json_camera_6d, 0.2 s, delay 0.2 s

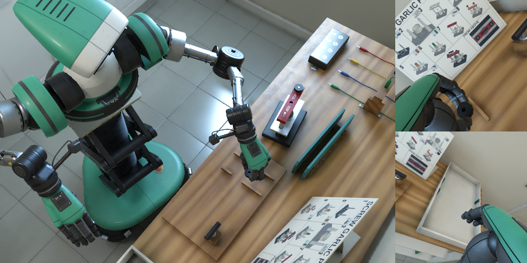R -301 226 1095, 2 50 86, 65 65 -39, 96, tips 15 -12 123, 21 106 124, 4 106 125, -13 107 122, -28 104 102. L 169 132 1356, 2 51 86, -53 -72 44, 21, tips 15 -27 124, 23 -64 125, 6 -62 125, -10 -40 60, -21 -40 54. Base. Camera 2223, -2 -50 -86
{"right": {"position": [-0.301, 0.226, 1.095], "rotation": [0.759, -0.568, 0.317, 0.651, 0.651, -0.392], "gripper": 0.096, "thumb": [0.015, -0.012, 0.123], "index": [0.021, 0.106, 0.124], "middle": [0.004, 0.106, 0.125], "ring": [-0.013, 0.107, 0.122], "little": [-0.028, 0.104, 0.102]}, "left": {"position": [0.169, 0.132, 1.356], "rotation": [-0.846, 0.465, -0.260, -0.532, -0.721, 0.443], "gripper": 0.021, "thumb": [0.015, -0.027, 0.124], "index": [0.023, -0.064, 0.125], "middle": [0.006, -0.062, 0.125], "ring": [-0.010, -0.040, 0.060], "little": [-0.021, -0.040, 0.054]}, "base": [0.000, 0.000, 0.000]}

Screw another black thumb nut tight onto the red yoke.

{"right": {"position": [-0.301, 0.227, 1.095], "rotation": [0.759, -0.568, 0.318, 0.651, 0.651, -0.392], "gripper": 0.096, "thumb": [0.015, -0.012, 0.123], "index": [0.021, 0.106, 0.124], "middle": [0.004, 0.106, 0.125], "ring": [-0.013, 0.107, 0.122], "little": [-0.028, 0.104, 0.102]}, "left": {"position": [0.220, 0.041, 1.360], "rotation": [-0.851, 0.462, -0.250, -0.525, -0.728, 0.441], "gripper": 0.006, "thumb": [0.017, -0.039, 0.121], "index": [0.022, -0.057, 0.123], "middle": [0.007, -0.058, 0.123], "ring": [-0.010, -0.041, 0.057], "little": [-0.021, -0.041, 0.051]}, "base": [0.000, 0.000, 0.000]}
